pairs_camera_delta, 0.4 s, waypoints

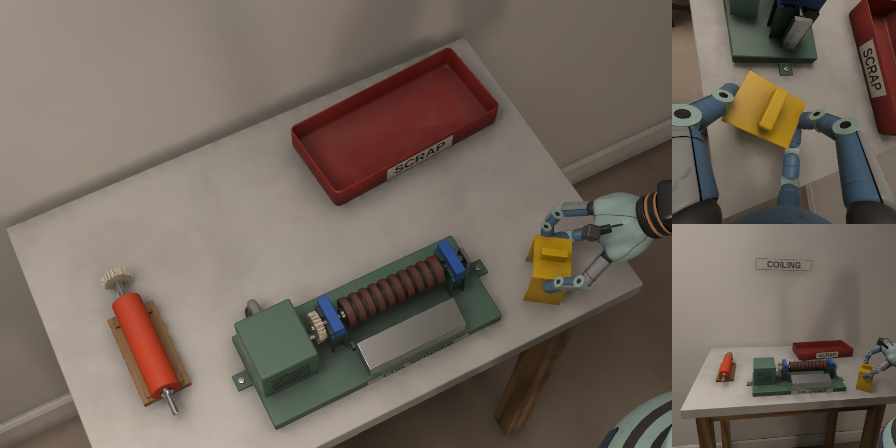R 303 33 1386, -68 28 68, 10 -88 46, 48, tips 0 -57 147, 7 18 143, -8 17 142. Base. Camera 2109, -1 -48 -88

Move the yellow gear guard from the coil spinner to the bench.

position x=+0 y=+0 z=+2 rotation rx=+0.4 ry=-0.2 rz=-0.7 grip=+24 thumb thumb_x=+0 thumb_y=-10 thumb_z=+1 index index_x=+14 index_y=+7 index_z=-4 middle middle_x=-13 middle_y=+7 middle_z=-4 | base forward=+0 left=+0 turn_left=+0.0
